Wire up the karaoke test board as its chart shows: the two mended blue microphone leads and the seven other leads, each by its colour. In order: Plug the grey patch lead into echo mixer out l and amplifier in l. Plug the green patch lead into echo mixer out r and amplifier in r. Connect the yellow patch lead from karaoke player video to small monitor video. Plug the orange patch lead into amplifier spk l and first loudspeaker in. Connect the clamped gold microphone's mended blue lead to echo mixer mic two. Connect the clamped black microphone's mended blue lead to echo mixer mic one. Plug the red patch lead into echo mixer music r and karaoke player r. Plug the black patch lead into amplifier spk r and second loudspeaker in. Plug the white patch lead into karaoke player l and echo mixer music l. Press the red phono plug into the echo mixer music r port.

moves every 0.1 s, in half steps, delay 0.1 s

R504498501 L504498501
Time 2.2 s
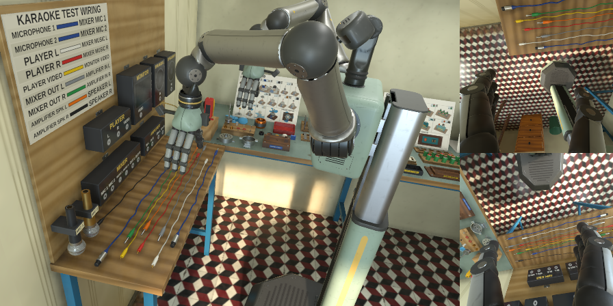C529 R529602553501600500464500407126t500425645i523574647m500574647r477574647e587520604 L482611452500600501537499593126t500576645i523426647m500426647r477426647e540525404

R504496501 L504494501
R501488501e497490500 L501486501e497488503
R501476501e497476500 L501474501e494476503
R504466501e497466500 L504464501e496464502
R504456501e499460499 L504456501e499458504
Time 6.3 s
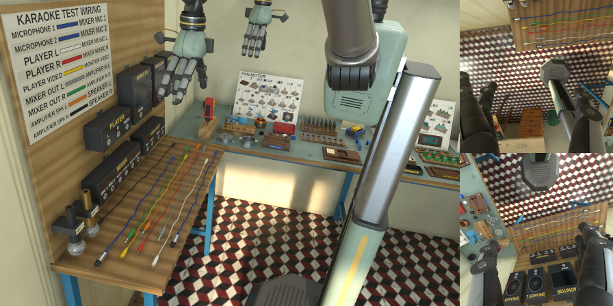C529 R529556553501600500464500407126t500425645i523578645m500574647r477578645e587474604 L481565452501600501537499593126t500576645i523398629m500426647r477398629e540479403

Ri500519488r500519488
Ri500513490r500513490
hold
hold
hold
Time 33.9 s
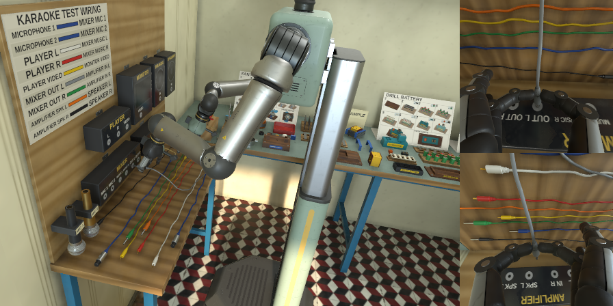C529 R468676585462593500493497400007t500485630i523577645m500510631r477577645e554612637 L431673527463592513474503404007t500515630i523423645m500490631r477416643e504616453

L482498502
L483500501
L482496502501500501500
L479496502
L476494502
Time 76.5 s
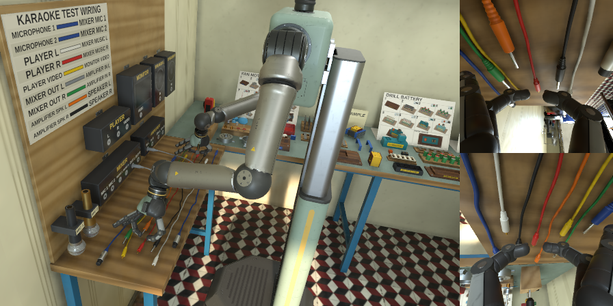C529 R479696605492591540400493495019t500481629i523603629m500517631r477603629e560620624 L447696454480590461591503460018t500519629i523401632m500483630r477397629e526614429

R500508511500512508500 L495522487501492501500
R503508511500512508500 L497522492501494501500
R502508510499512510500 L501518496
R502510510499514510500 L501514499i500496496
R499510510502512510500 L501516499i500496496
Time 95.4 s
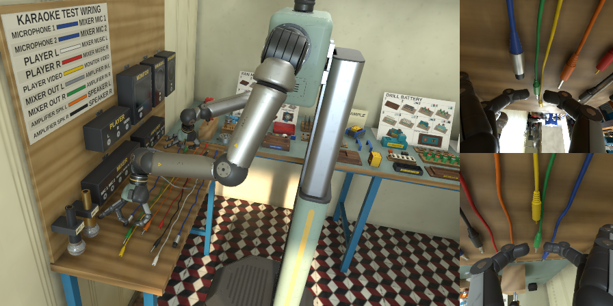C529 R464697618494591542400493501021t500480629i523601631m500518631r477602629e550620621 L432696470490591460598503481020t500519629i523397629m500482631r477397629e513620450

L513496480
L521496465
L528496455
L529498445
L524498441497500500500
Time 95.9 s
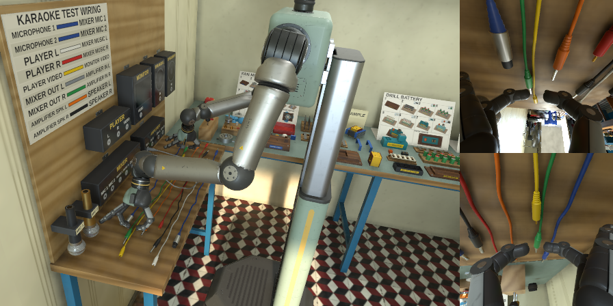C529 R464697618494591541400493501021t500480629i523601631m500518631r477602629e550620621 L436696463490591460598503481019t500520629i523397629m500483631r477397629e518620445

L519500441496498502500e513488468
L512500446
L508500459497498500500
L504500472
L504500487499500501500
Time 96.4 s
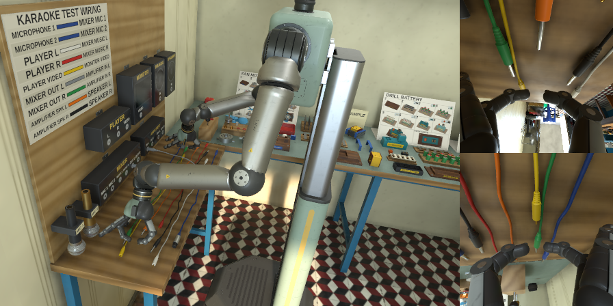C529 R464697618494591541400493501021t500480629i523601631m500518631r477602629e549619621 L440696448489590458598503482019t500520629i523397629m500483631r477397629e523618437

L503498497
hold
hold
L500498500500496500500
L499500499500490500500
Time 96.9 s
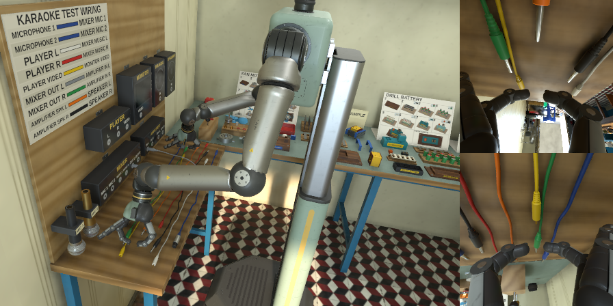C529 R464697618494591541400493501021t500480629i523601631m500518631r477602629e549619621 L440696446489590458598504482019t500520629i523397629m500483631r477397629e524617436

L497500497501486501500
L496500499503482503500
L494500497503478503500
L493500496503478503500
L493502496503478500500
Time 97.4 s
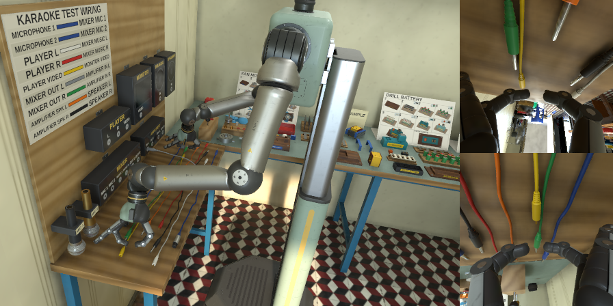C529 R464697618494591541400493501021t500480629i523601631m500518631r477602629e549619621 L439697445495591458600505499019t500520629i523397629m500483631r477397629e522619440

L493502496503478500500
L491500498503478503500
L494500497503478503500
L494500497503478503500
L493502496501478501500
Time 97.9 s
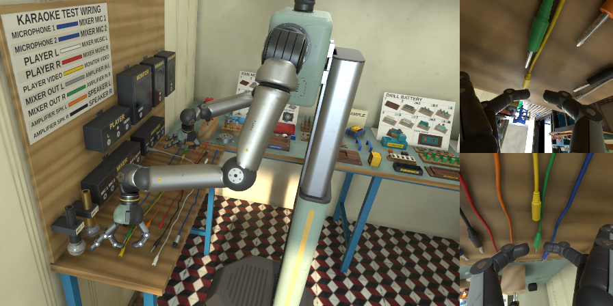C529 R464697618494591541400493501021t500480629i523601631m500518631r477602629e550619621 L436698444503592461598506521019t500520629i523397629m500483631r477397629e519620446

L486508498501484501500
L480514501501490501500
L485516502
L490514502
L496514502
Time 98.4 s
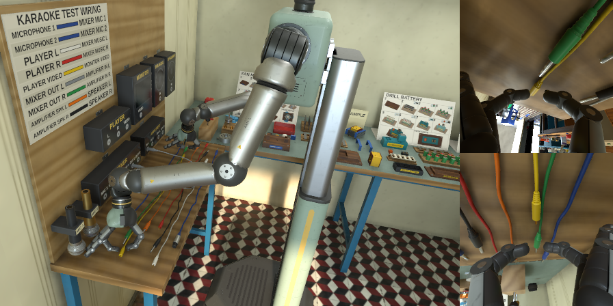C529 R463697618494591541400493501021t500480629i523601631m500518631r477602629e550619621 L432702444507592463595506531019t500520629i523397629m500483631r477397629e512619449

L497510500
L500506500
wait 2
Lt500499501m500502500
Lt500496501m500505500
hold
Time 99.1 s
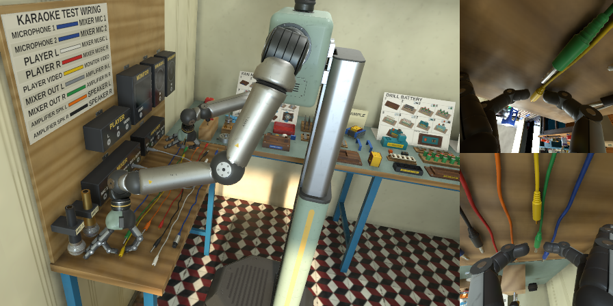C529 R464697618494591541400493501021t500480629i523601631m500518631r477602629e549619621 L431703444507592463595506531018t500519628i523397629m500483631r477397629e510618449

Lt500496501m500505500
Lt500497501m500505500
Lt500502501m500501500
Lt500496497i500502502m500510494r500502502
Lt500489493i500505504m500519486r500505504
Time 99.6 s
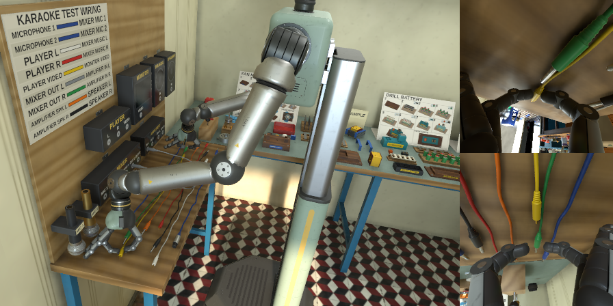C529 R464697618494591541400493501021t500480629i523601631m500518631r477602629e549619621 L431703444506593463595506531009t500516629i523397629m500488631r477397629e510618449

Lt500484489i500506505m500525480r500507506
Li500506505m500522483r500506505
Lt500483490i500506505m500525482r500506505
Li500506505r500506505
Li500506505m500525481r500506504
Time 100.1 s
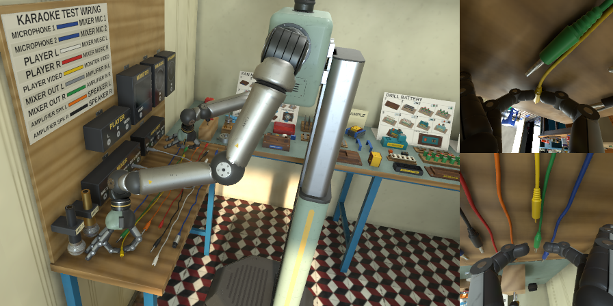C529 R464697618494591541400493501021t500480629i523601631m500518631r477602629e550619621 L431703444506593463595507531005t500514627i523399631m500491630r477405635e510618449

L506500500i500506505
L506494500i500506505r500504502
L510488498i500506505r500505503
L517482499500502500500t500484489i500508506r500506503
L521480501500506503500t500487491i500508506m500522484r500506504
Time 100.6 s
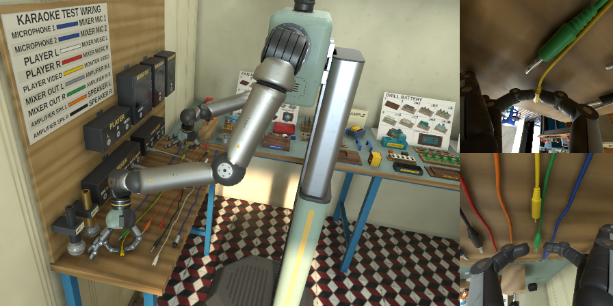C529 R463697618494591541400493501021t500480629i523601631m500518631r477602629e550619621 L432702444506593462595507531005t500514628i523404635m500491630r477413641e512619449

L527484500500512503500t500490494m500517489r500505503
L530492500500516506500t500493496i500504503m500512492r500504502
L531496499499516507500i500502501r500501500
L531496499500516506500
L527502500500514506500r500501500
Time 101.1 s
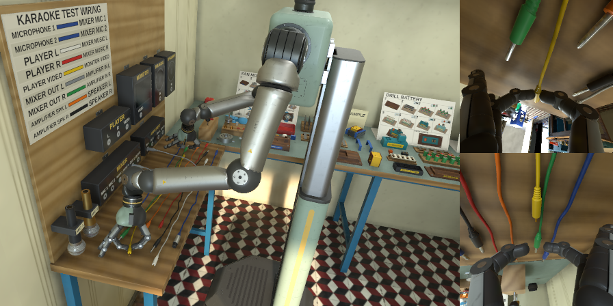C529 R464697618494591541400493501021t500480629i523601631m500518631r477602629e550619621 L439699444498592462597511520005t500514628i523412641m500491631r477420645e523620443

L523508499499512504500i500502501
L514512499500508503500
L504514501i500503502r500502501
hold
L501502501
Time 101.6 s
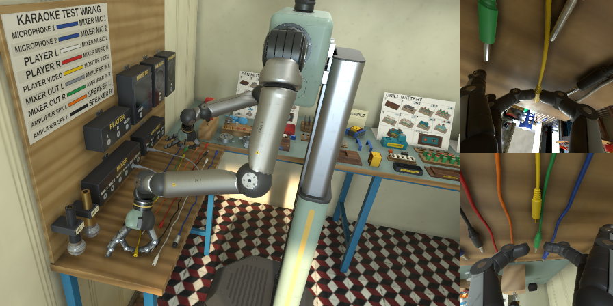C529 R464697618494591541400493501021t500480629i523601631m500518631r477602629e549619621 L443702444491592463598514511005t500514628i523415642m500491631r477421645e528619438

Lt500491494i500501500m500515490
Lt500489493i500500499m500518488
Lt500491495m500515491
Lt500497498m500505497
Lt500501500i500497499m500499500
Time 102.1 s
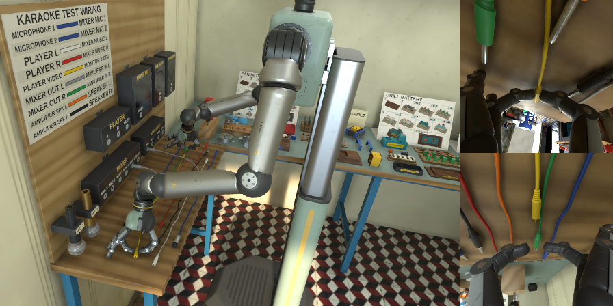C529 R464697618494591541400493501021t500480629i523601631m500518631r477602629e549619621 L443702444491592463598515511005t500514628i523414641m500491631r477422645e528619438

Li500497499
Lt500502500i500499500m500499500
Li500504502m500499500
Lt500504500i500501501m500496500r500497498
Lt500506501i500493495m500492500r500486492
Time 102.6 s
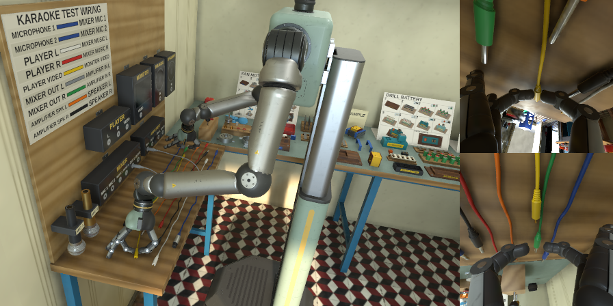C529 R464697618494591541400493501021t500480629i523601631m500518631r477602629e549619621 L443702444491592463598514511008t500515628i523412640m500490631r477422645e528619438

Lt500504501i500491494r500484490
Li500493495r500486492
Lr500489493
Li500496497r500491493
L503496500i500495496r500494495
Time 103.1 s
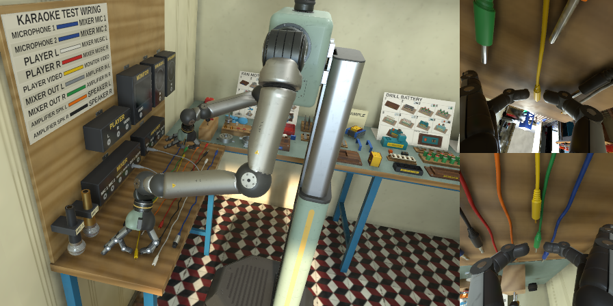C529 R464697618494591541400493501021t500480629i523601631m500518631r477602629e549619621 L443702444491592463598514511020t500520629i523404635m500482631r477404635e528619438

L501486501i500495496
L501476501i500496496r500496496
L502468507499502499500i500497497r500498498
L499468516498506496500i500497497
L494478530497512494500i500497498r500497497
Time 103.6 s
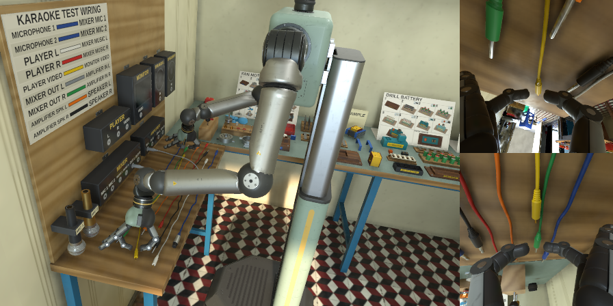C529 R464697618494591541400493501021t500480629i523601631m500518631r477602629e549619621 L443698445491592463598514511021t500520629i523401632m500482631r477399631e529619439

L490490543495518493500
L491496551497520492500i500497497
L489498553497520492500
L488500554495520493500
L485500552495520493500
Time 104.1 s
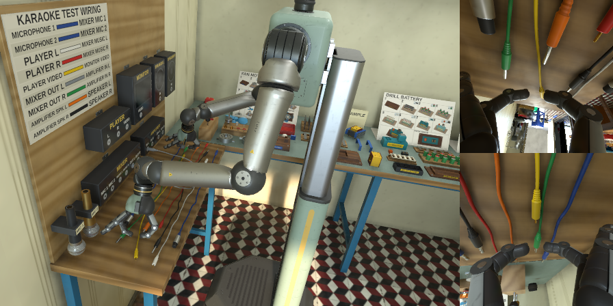C529 R463697618494591541400493501021t500480629i523601631m500518631r477602629e549619621 L440695456491592461600507494021t500520629i523398629m500482631r477400631e524620443

L477502549497514494500
L471504544500508497500
L473502532
L481502521500500500500
L491500510
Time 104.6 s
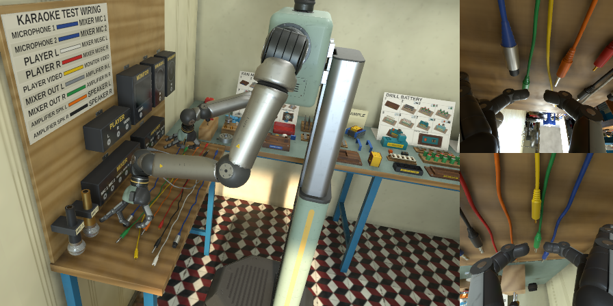C529 R463697618494591541400493501021t500480629i523601631m500518631r477602629e550619621 L433697469490591460598503483021t500520629i523397629m500482631r477400631e514620449

hold
hold
hold
hold
hold
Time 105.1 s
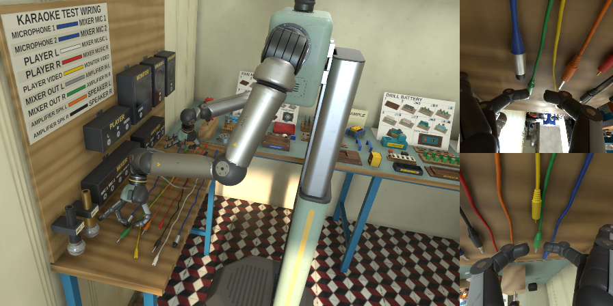C529 R464697618494591541400493501021t500480629i523601631m500518631r477602629e550619621 L432697470491591460599503483021t500520629i523397629m500482631r477400631e512619450

hold
L503500500
hold
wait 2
R499508507 L497502494501502501500
R496518516 L493508490500506503500
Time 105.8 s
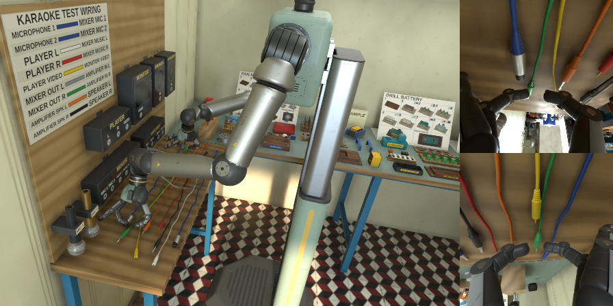C529 R463698618494591541400493501021t500480629i523601631m500518631r477602629e550619621 L432697470490591460599503483021t500520629i523397629m500482631r477400631e512619450

R496524516 L487514488500508506500
R498526511 L485518486502508507500
R500522506 L490520491e483490489
R503516503 L497518494501502501500e483492498
L500512500
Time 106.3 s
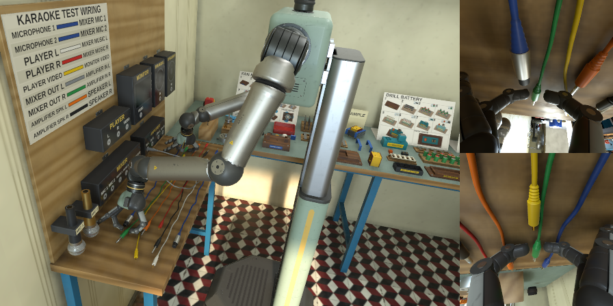C529 R463704621494591542400493501020t500480628i523601631m500518631r477602629e547619621 L428702467485591461597507478021t500520629i523397629m500482631r477400631e509617447

Ri500502498 L501510501
R500506500 L501506501
Rt500499502 L501506501
Ri500503497 Lt500500501
Rt500502502i500502498m500496500 Lt500498501m500504499r500498498
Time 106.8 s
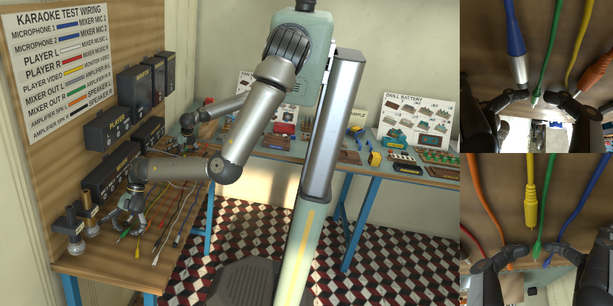C529 R463704621494591541400493501020t500481627i523601631m500518631r477602629e547619620 L429703467485591462597507477020t500519628i523397629m500482631r477400631e508617447

Rt500503502m500494500 Lt500496501m500505499
Lm500505500
Rt500503501m500494499 Lm500505500
Rt500503501m500494499 Lt500498501m500505500
Rm500495500 Lt500498501m500505500
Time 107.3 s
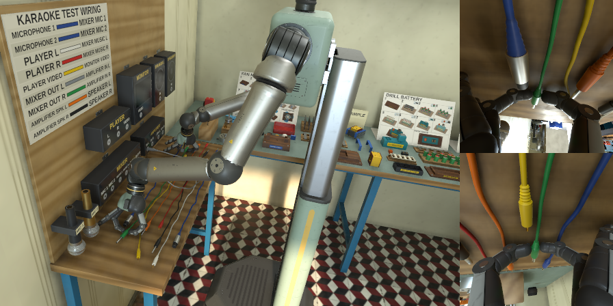C529 R463704621494591541400493501010t500484628i523601631m500512631r477602629e547619620 L429703467485591462597507477011t500516628i523397629m500487631r477400632e508617447

Rt500501500m500495497 Lt500499500i500501501m500505497
Rt500508496i500499501m500485490r500497502 Lt500492496i500505504m500515490r500500499
Rt500514491i500496503m500476481r500494505 Lt500486492i500506505m500523482r500503503
Rt500516490i500493506m500476481r500494505 Lt500485491i500506505m500524481r500505504
Rt500517490m500474481r500494505 Lt500483491i500506505m500526481r500506504
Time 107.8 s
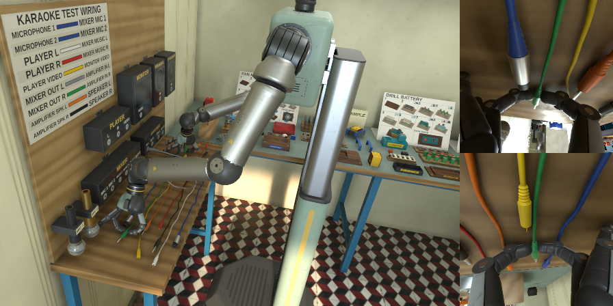C529 R462704621494591541400493501007t500484627i523600632m500509630r477599633e547619620 L428703467484591462597507478007t500515627i523399630m500490630r477403634e508617447

Rr500494505 Li500506505r500505504
Ri500493506r500493505 Li500506505m500526480r500506504
Ri500492506m500474480r500493505 L503504500i500506505m500527479r500506504
Rt500518489i500491507r500496503
Rr500497502
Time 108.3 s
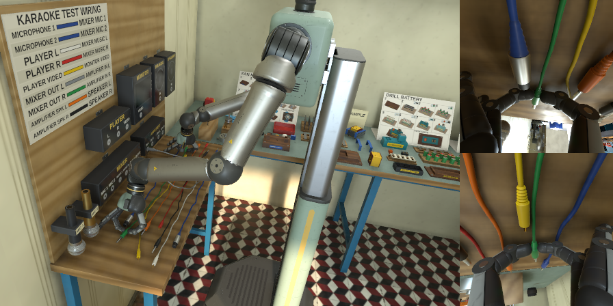C529 R462704621493591541400492501007t500484628i523597634m500509631r477589640e547619621 L428703467484591462597508478007t500514627i523400631m500490631r477412641e508617447

Rt500518488r500499500
Lt500484490i500506505r500502501
Rr500499501
Rr500495502
Rr500496502 Lr500502501
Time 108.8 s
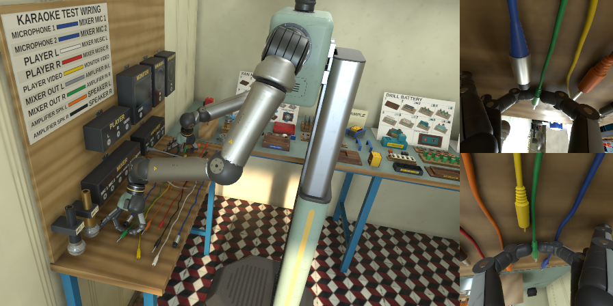C529 R462704621492591541400491501007t500485628i523596635m500509631r477588641e547619621 L428703467484591462597508478006t500514627i523400632m500490631r477415642e508617447

R507504501r500501499 L504500498
R507496501 L504492498
R507486501 L503482500i500507505r500502501
R506480503 L503478500
R504476501t500516489i500496503m500476482 L506470500t500487492i500507505m500522483r500503501
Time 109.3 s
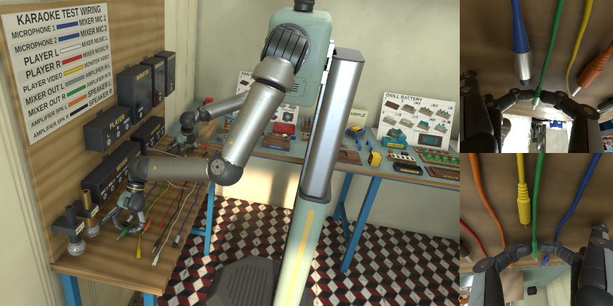C529 R462702621493591541400492501007t500485629i523591639m500509631r477584643e548619621 L428701467484591462597507477006t500514628i523406636m500490631r477417643e509617446

R506468500t500513491i500497502m500480486r500503498 L511460500t500490495i500507504m500517488r500504502
R513458498t500509494i500497502m500486491 L520450499t500493497i500507504m500513492r500504502
R522448496t500508495i500499501m500488493 L528438496t500492496i500507504m500514491
R534438493501498499500r500504497 L545432495500504500500i500507504r500501500
R545430492501496499500t500510493i500501499m500485490r500505497 L564434496499510499500t500490494i500506503m500517489
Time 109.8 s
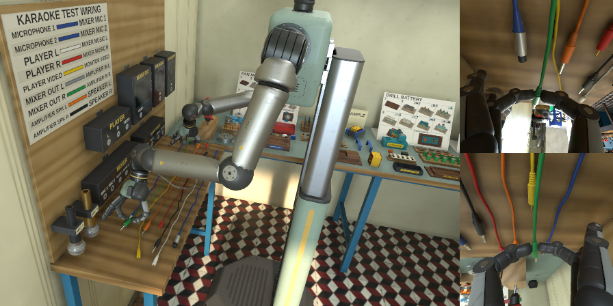C529 R466691620493591541400493500007t500485629i523587642m500509631r477583644e553620622 L433688466484591462597507477007t500515628i523416642m500490631r477422646e517619445

R562438486500490500500t500512492m500482488 L582448494499518499500t500488493m500519487
R581460474500480500500t500514491m500480486 L597474495500526500500t500487492m500521484
R595482468501472499500t500515489m500478483 L606494497499532501500t500485490i500502501m500524481
R599496466501468499500t500517488i500505497m500475481 L609500497497534500500t500484489m500526479
R595502468500468500500t500518487m500474480e569466550 L606502497499534499500
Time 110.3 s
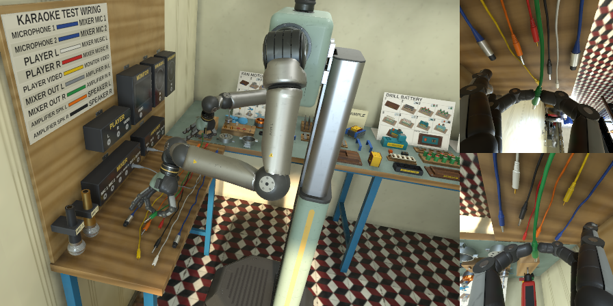C529 R486679614486591540402493483007t500485628i523584643m500509631r477588641e572619628 L457679465475591466589508456006t500515628i523422645m500490631r477422645e540619436

R589502468500468500500t500519487m500473479e551456560 L602502499501532499500t500482489m500527479
R582502470500472497500e527448568 L591502499501528499500
R570502474500476497500e506448565 L578502501501526499500
R546500483499480499500t500518487m500473480e494460548 L557500509501522499500
R512500490499482499500e492484520 L522500529501522499500m500528477
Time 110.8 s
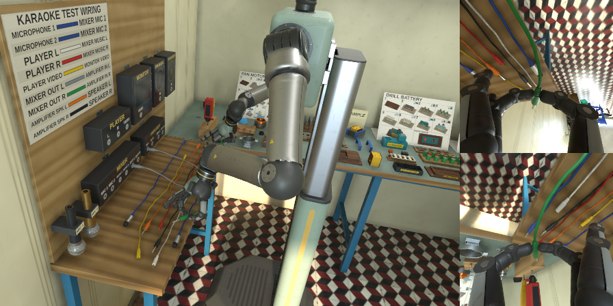C529 R508679606476591535410493457007t500485629i523589640m500509631r477588641e582606646 L482679465467591474573507432006t500514628i523422646m500490631r477422645e539597408

R483500492499482499500 L497500554501526499500
R470498494499478499500t500516488i500499500m500475482 L489496574503530497500t500484489m500527479r500501500
R469496493499476499500t500513491i500498501m500480487r500499500 L488494581504534498500
R467496491499474499500t500510494m500486492 L487494585504536498500
R461496492500472500500i500496502 L481494586503536500500t500487492i500501500m500523484r500501500
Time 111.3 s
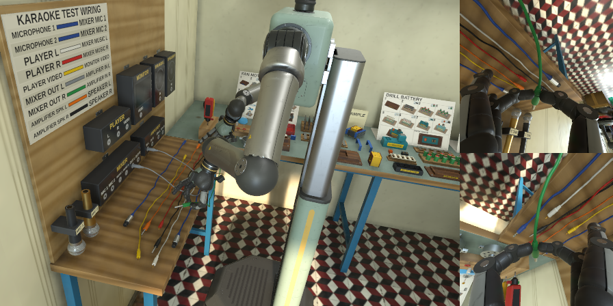C529 R502679604471591529421494439006t500485629i523587641m500509632r477586642e580604648 L480678483462592486552508415006t500514628i523422646m500490631r477423645e525597410

R461494492500472500500r500504498 L484496586504536498500
R463494493500472497500 L481494586506536500500t500490494i500502500m500518488r500501501
R463496493500472497500t500510493i500497502 L482492587506536500500
R464496492500472500500t500512492i500497501m500483490 L481492586503538500500t500491495i500499500m500517490e467530554
R461494492500472500500t500514490i500498501m500480487r500503498 L481494586503536500500t500489493m500519487r500499500
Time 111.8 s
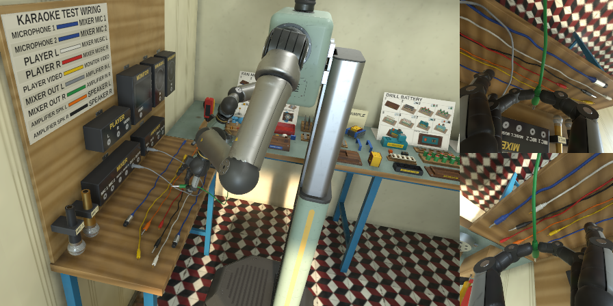C529 R490678601465592520440494420007t500485629i523583643m500509632r477586642e578608644 L475676508461592503519511403006t500514628i523425646m500490632r477424646e516606422

R461494492499472499500t500511493i500499500m500485491 L478494586503536500500t500487492m500522485
R461494492499472499500t500512492i500498501m500483490 L475494586504536498500t500490494i500501500m500518488r500501500
R464494492500472500500e463498502 L463492575504530498500i500501500r500501500
R464494492500472500500t500511493i500497501m500484491 L449494559503522500500t500488493m500521486r500500499
R466496493499474499500t500510493m500486492 L438496541503514500500m500520486r500499500
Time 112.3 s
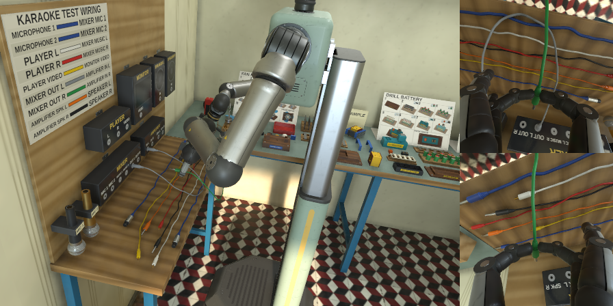C529 R479677599462592509464495407006t500485629i523579645m500509632r477586642e570609643 L467675531465592517488514402006t500514629i523424646m500490632r477424646e508612438

R469496493500478497500 L434498524t500492495m500515490
R473494494501482499500 L438498514
R479494494500484500500 L440498510500500500500i500499500e466490525
R486498495500488500500 L448496506
R490498496500490500500 L462496506r500500499
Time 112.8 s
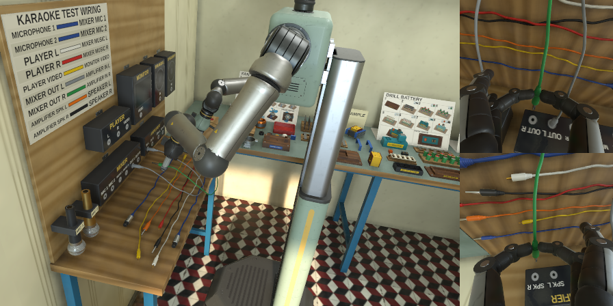C529 R471676597462592502482495402007t500485629i523577645m500509632r477586642e562609643 L449675537466592519484514402007t500514628i523423646m500490632r477423646e498612447

R494498497 L478498504
R499498499500498500500
hold
hold
hold
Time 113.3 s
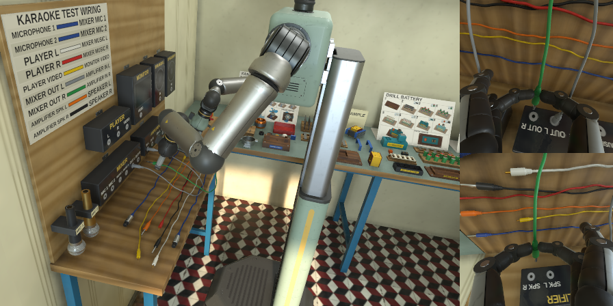C529 R470676597462593500486495401007t500485629i523577645m500509632r477586642e560609643 L444675538466592519484515402007t500514628i523423646m500490632r477423645e496611450

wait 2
R503498500
L500498500
L492494500500498497500
L482488502501496496500
L475488504501496493500
L473488505501496493500
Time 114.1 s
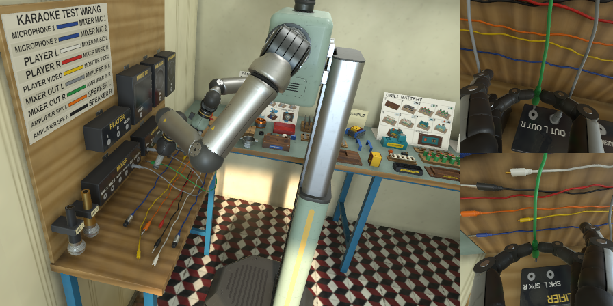C529 R470676597462593500486495401007t500485629i523577645m500509632r477586642e560609643 L442674538467592519486515402007t500514628i523423646m500490632r477423645e495611452

L478494504
L482500502
L483502501
L482500502
L482498502
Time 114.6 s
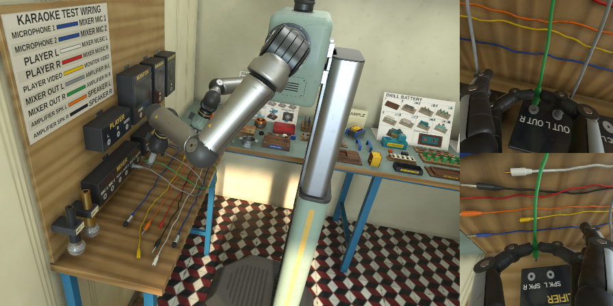C529 R470676597462593500486495401007t500485629i523577645m500509632r477586642e560609643 L436673539470593519488516402007t500514628i523423646m500490632r477423645e491610456

L483498504
L483498504500500500500
L480498501t500490494m500518488r500499500
L484498499t500488493m500521485
L487498499500502500500t500486492m500523483
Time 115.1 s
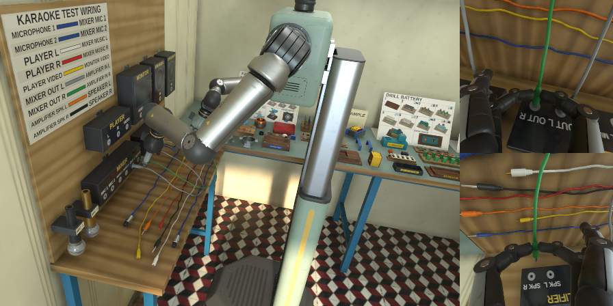C529 R470676597462593500486495401007t500485629i523577645m500509632r477586642e560609643 L432673540470594519488516402007t500514628i523423646m500490632r477423645e489609458

L486498501500504500500t500485490m500525480
L486498501501504501500t500483489m500527478
L483496501501504501500t500482488m500528477
L482496499500504500500
L480496501
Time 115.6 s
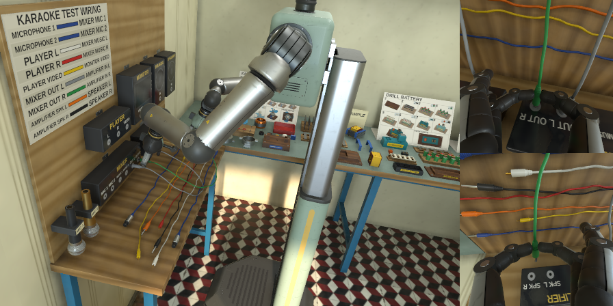C529 R470676597462593500486495401007t500485629i523577645m500509632r477586642e560609643 L431674540471594520484516403006t500514628i523423646m500490631r477422645e488608458

L483496501500504500500
L483494501
L483494501
L483494501
hold
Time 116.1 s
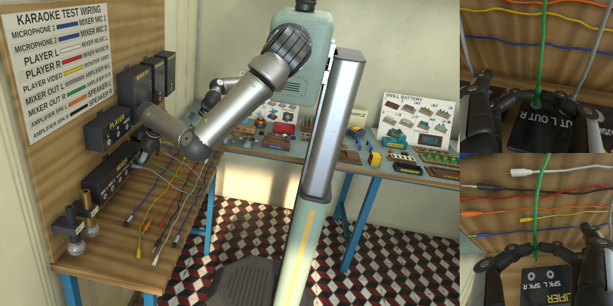C529 R470676597462592500486495401007t500485629i523577645m500509632r477586642e560609643 L429673540472594521481515403006t500514629i523423646m500490631r477422645e487607459

hold
L489496500
Rt500511492m500487493 L494496500t500486491m500522484
L500498500501498501500t500495498m500509496
L504498501t500501500m500501500
Lm500499500
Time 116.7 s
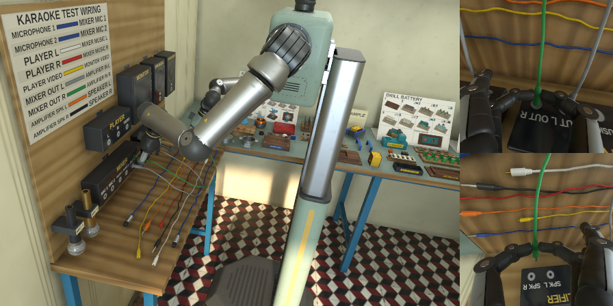C529 R470676597462593500486495401006t500485629i523577645m500510632r477586642e560609643 L429673541472594521480515403006t500514629i523423646m500490631r477423645e487607459

hold
L503500500t500501500m500499500
Lt500503500m500497500
L504500498t500507500i500492496m500492499r500494497
L507502498t500508500i500486492r500482490
L507504495i500481488m500496499r500479487
